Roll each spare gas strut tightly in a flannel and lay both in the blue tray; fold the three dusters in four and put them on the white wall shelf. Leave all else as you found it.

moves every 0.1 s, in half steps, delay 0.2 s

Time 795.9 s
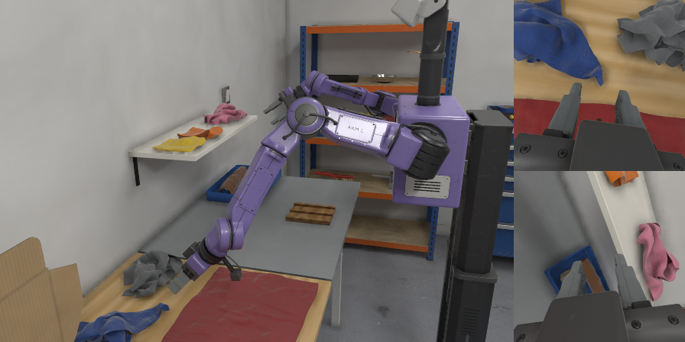C519 R506587661418556508450422536040e623582692 L444661498435574517535509593045e528557515

R459490536523510514500 L536452522486524496500
R462492532519510513500 L533454526486526496500
R464494528516508512500 L532456528486528494500
R466496527516508512500 L532456528486528494500
R466496525516508510500 L532456528486528496500
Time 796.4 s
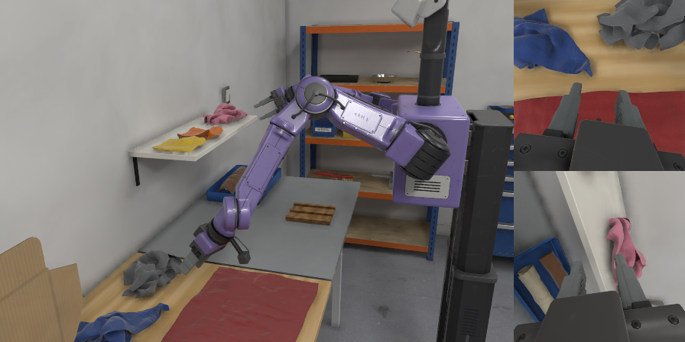C519 R497584670413544524461411523040e617584691 L452650502440578520550516585045e534545519

R466496525516508510500e472516492 L532456528486528496500
R468496524516508510500 L531458526486526496500
R477498515512506507500 L520470519491518497500
hold
hold
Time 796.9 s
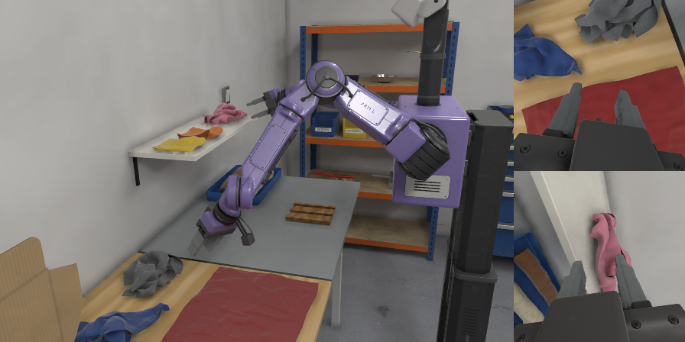C519 R490583675412534533469406514040e612586690 L459641508447582523567523571045e541537523

R500500500 L502500499
hold
hold
R492508515501504502500
R482516531501506502497
